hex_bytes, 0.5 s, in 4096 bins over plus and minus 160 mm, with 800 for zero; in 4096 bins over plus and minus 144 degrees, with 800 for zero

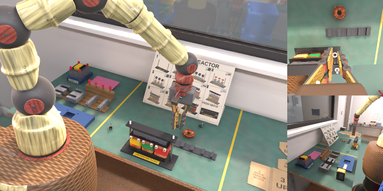R 181 714 866, 2 100 1, 91 -1 -41, 12. Base. Camera 878, 3 56 83, 100 -6 0

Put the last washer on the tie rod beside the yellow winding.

6482B96C7800800800FFC800800800
